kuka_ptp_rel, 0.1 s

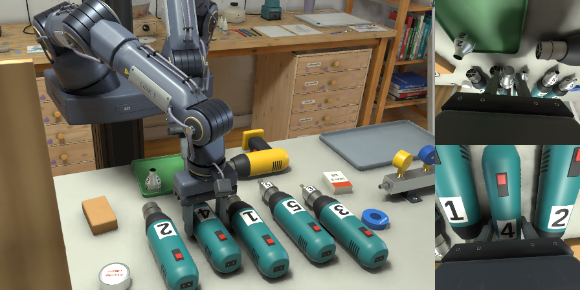R joints -3 77 13 39 -35 71 -153, 666 -112 26, -1 0 -100, -12 -99 0, 54. L joints -54 61 -32 101 18 2 2, 533 -54 74, 54 -16 -83, 28 96 0, 35. Torso joints 527. Camera 1245 -460 574, -74 47 -48, 52 85 4

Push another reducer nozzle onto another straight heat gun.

R: GRIP(39.7)
L: PTP_REL {A1 -0.34, A2 1.57, A3 0.13, A4 -0.94, A5 0.53, A6 -0.25, A7 0.59}
L: GRIP(19.5)
